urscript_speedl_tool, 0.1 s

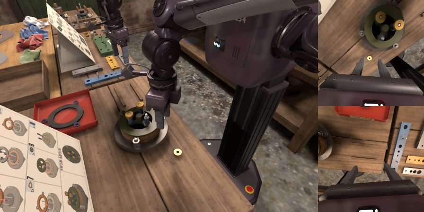R -176 365 729, 0 100 -1, -60 1 80, 80. L -5 387 380, -1 100 0, 34 0 94, 40. Base. Camera 537, -3 66 75, 100 5 0

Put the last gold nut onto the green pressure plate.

speedl(in_tool([0.000, 0.000, 0.000, 0.00, 0.00, 0.00]), a=5) # right
rq_move(69) # right
speedl(in_tool([-0.117, -0.046, 0.062, 0.00, 0.00, -1.99]), a=5) # left
rq_move(161) # left
set_base([0.000, 0.000, 0.00])
